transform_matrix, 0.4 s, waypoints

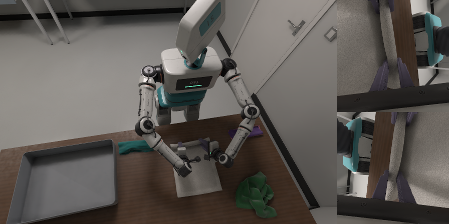R 382 -90 831, -72 17 -68, 69 1 -72, 23. L 379 55 830, -71 -18 -68, -69 -1 72, 23. Base. Camera 718 -305 1888, -49 15 -86, 19 98 6
right matrix: 0.117 0.689 -0.715 0.382 0.986 0.006 0.167 -0.090 0.119 -0.725 -0.679 0.831; gripper: 0.023
left matrix: 0.132 -0.690 -0.712 0.379 -0.984 -0.007 -0.176 0.055 0.117 0.724 -0.680 0.830; gripper: 0.023
base: 0.000 0.000 0.000

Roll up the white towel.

right matrix: 0.086 0.832 -0.548 0.379 0.986 0.009 0.169 -0.090 0.146 -0.554 -0.819 0.829; gripper: 0.029
left matrix: 0.103 -0.829 -0.550 0.376 -0.985 -0.009 -0.171 0.054 0.137 0.559 -0.818 0.828; gripper: 0.029
